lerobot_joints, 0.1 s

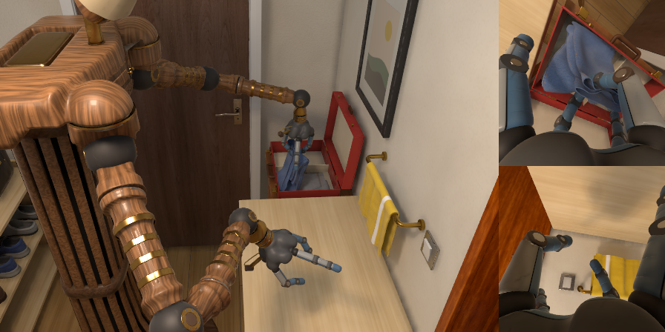R joints 70 67 -124 133 8 -75 27, 595 -226 289, 67 -1 -74, 43 81 38, 57, tips 0 -38 179, 146 0 157, 0 38 179, -146 0 158. L joints 66 65 -94 77 67 -80 0, 693 538 210, 2 -1 -100, -97 23 -2, 11, tips 0 29 176, 116 0 177, -6 -2 173, -116 0 177. Torso joints 549. Base. Camera 381 -1128 1341, 4 81 -58, 100 -5 -1
{"right_j1.pos": 69.8, "right_j2.pos": 66.6, "right_j3.pos": -124.0, "right_j4.pos": 133.5, "right_j5.pos": 7.7, "right_j6.pos": -74.8, "right_j7.pos": 26.7, "right_grip.pos": 29, "right_thumb_x.pos": 0.0, "right_thumb_y.pos": -38.2, "right_thumb_z.pos": 179.0, "right_index_x.pos": 146.1, "right_index_y.pos": 0.0, "right_index_z.pos": 157.3, "right_middle_x.pos": -0.1, "right_middle_y.pos": 38.3, "right_middle_z.pos": 178.8, "right_ring_x.pos": -145.8, "right_ring_y.pos": 0.0, "right_ring_z.pos": 157.6, "left_j1.pos": 66.3, "left_j2.pos": 65.2, "left_j3.pos": -93.9, "left_j4.pos": 76.8, "left_j5.pos": 66.6, "left_j6.pos": -79.9, "left_j7.pos": 0.1, "left_grip.pos": 6, "left_thumb_x.pos": 0.0, "left_thumb_y.pos": 28.6, "left_thumb_z.pos": 176.2, "left_index_x.pos": 116.1, "left_index_y.pos": 0.0, "left_index_z.pos": 177.0, "left_middle_x.pos": -5.6, "left_middle_y.pos": -2.4, "left_middle_z.pos": 172.9, "left_ring_x.pos": -116.1, "left_ring_y.pos": 0.0, "left_ring_z.pos": 176.5, "t1.pos": 548.7, "forward.pos": 0.0, "left.pos": 0.0, "turn_left.pos": 0.0}

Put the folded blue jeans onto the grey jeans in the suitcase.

{"right_j1.pos": 69.9, "right_j2.pos": 66.6, "right_j3.pos": -124.1, "right_j4.pos": 133.5, "right_j5.pos": 7.6, "right_j6.pos": -74.8, "right_j7.pos": 26.7, "right_grip.pos": 29, "right_thumb_x.pos": 0.0, "right_thumb_y.pos": -38.8, "right_thumb_z.pos": 178.9, "right_index_x.pos": 145.6, "right_index_y.pos": 0.0, "right_index_z.pos": 157.9, "right_middle_x.pos": -0.2, "right_middle_y.pos": 38.5, "right_middle_z.pos": 178.8, "right_ring_x.pos": -145.8, "right_ring_y.pos": 0.0, "right_ring_z.pos": 157.7, "left_j1.pos": 64.0, "left_j2.pos": 64.7, "left_j3.pos": -92.9, "left_j4.pos": 73.5, "left_j5.pos": 65.9, "left_j6.pos": -78.7, "left_j7.pos": 0.3, "left_grip.pos": 0, "left_thumb_x.pos": 0.0, "left_thumb_y.pos": 12.5, "left_thumb_z.pos": 167.5, "left_index_x.pos": 115.7, "left_index_y.pos": 0.0, "left_index_z.pos": 177.2, "left_middle_x.pos": 0.4, "left_middle_y.pos": 17.7, "left_middle_z.pos": 157.3, "left_ring_x.pos": -116.1, "left_ring_y.pos": 0.0, "left_ring_z.pos": 176.4, "t1.pos": 548.7, "forward.pos": 0.0, "left.pos": -0.1, "turn_left.pos": 0.0}
